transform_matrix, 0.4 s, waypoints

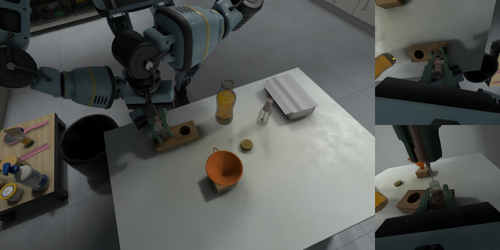R 523 -88 47, 95 24 -21, 24 -97 0, 28. L 516 -89 132, -1 0 -100, -35 -93 0, 23. Base. Camera 862 -95 565, -56 14 -82, 35 93 -8
right matrix: 0.206 0.245 0.947 0.523 0.056 -0.970 0.238 -0.088 0.977 0.004 -0.213 0.047; gripper: 0.028
left matrix: 0.935 -0.355 -0.008 0.516 -0.355 -0.935 0.001 -0.089 -0.007 0.002 -1.000 0.132; gripper: 0.023
base: 0.000 0.000 0.000

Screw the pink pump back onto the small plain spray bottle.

right matrix: 0.206 0.245 0.947 0.524 0.057 -0.970 0.238 -0.088 0.977 0.005 -0.214 0.047; gripper: 0.020
left matrix: 0.932 -0.363 -0.007 0.516 -0.363 -0.932 0.001 -0.090 -0.007 0.002 -1.000 0.122; gripper: 0.013
